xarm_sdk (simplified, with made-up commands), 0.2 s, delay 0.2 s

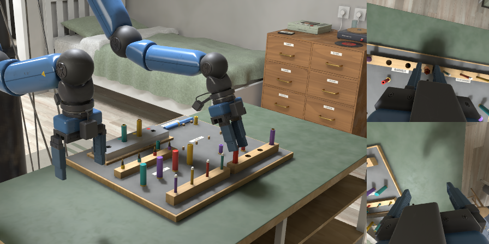R 611 -187 976, 0 0 -100, 0 -100 0, 94. L 707 261 919, 42 0 -91, 0 -100 0, 32. Base. Camera 1453 -784 1474, -63 69 -36, 73 68 3
right.set_servo_cartesian([610.9, -186.6, 975.5, -179.9, 0.0, 0.0])
right.set_gripper_position(850)
left.set_servo_cartesian([707.3, 261.2, 919.5, -179.7, -25.0, 0.0])
left.set_gripper_position(293)
base.move(0.0, 0.0, 0.0)

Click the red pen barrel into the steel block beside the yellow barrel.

left.set_servo_cartesian([707.2, 261.1, 896.2, -179.7, -25.0, 0.0])
